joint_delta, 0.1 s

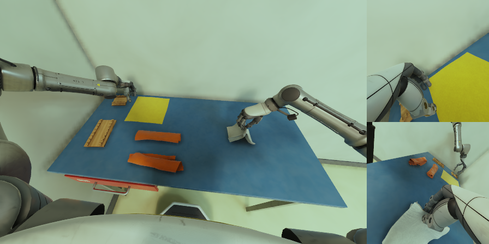R joints 39 65 -37 110 102 -71 -50, 559 -274 222, 0 0 -100, -2 100 0, 0, tips 18 45 132, 24 62 135, 7 62 135, -11 58 132. L joints 82 73 -110 97 53 -30 71, 724 405 230, -1 0 -100, -100 0 1, 43, tips 14 -21 134, 25 -80 135, 7 -80 135, -12 -81 132. Torso joints 791. Base. Head 6 50. Camera 133 8 736, 64 7 -77, 11 -99 0

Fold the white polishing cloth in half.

R509507508506512491509499t500511496i499492497m500497499r500499500 L500500500500500500500501t500500500i500500500m500500500r500500500 B500500500 E500500
